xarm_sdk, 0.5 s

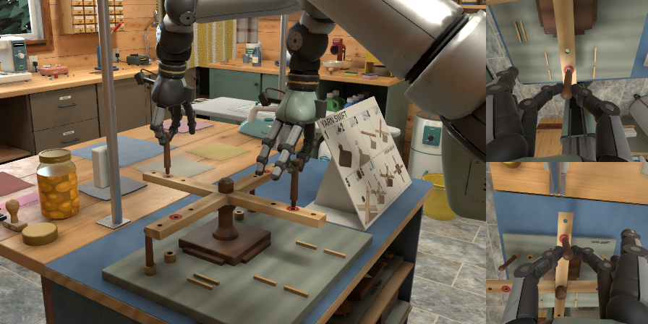R 724 -125 249, 18 -8 -98, -2 -100 8, 8, tips 0 -13 145, 23 85 142, 0 12 146, -23 79 144. L 397 -69 246, 3 5 -100, -33 -94 -6, 8, tips 0 14 145, 23 -78 145, 0 -12 146, -23 -88 140. Base. Camera 126 819 548, 38 -87 -31, -92 -40 2
right.set_servo_cartesian([723.9, -125.5, 248.8, 175.2, -10.4, -0.3])
right.set_gripper_position(54)
right.move_thumb(0.0, -13.2, 144.5)
right.move_index(23.0, 85.2, 142.2)
right.move_middle(0.0, 12.4, 146.0)
right.move_ring(-23.0, 78.7, 144.4)
left.set_servo_cartesian([397.1, -69.2, 246.0, -176.7, -0.6, -19.5])
left.set_gripper_position(53)
left.move_thumb(0.0, 13.8, 145.0)
left.move_index(23.0, -78.2, 144.7)
left.move_middle(0.0, -11.8, 146.5)
left.move_ring(-23.0, -88.4, 140.5)
base.move(0.0, 0.0, 0.0)

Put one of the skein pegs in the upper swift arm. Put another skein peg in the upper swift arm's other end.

right.set_servo_cartesian([722.0, -124.3, 246.3, 175.2, -10.5, -0.2])
right.set_gripper_position(0)
right.move_thumb(0.0, -5.5, 141.6)
right.move_index(23.0, 85.7, 142.0)
right.move_middle(0.0, 0.6, 141.0)
right.move_ring(-23.0, 78.9, 144.3)
left.set_servo_cartesian([397.3, -68.8, 244.2, -176.7, -0.6, -19.5])
left.set_gripper_position(0)
left.move_thumb(0.0, 5.4, 142.0)
left.move_index(23.0, -78.6, 144.6)
left.move_middle(0.0, 0.5, 140.6)
left.move_ring(-23.0, -89.2, 140.0)
base.move(0.1, 0.0, 0.0)
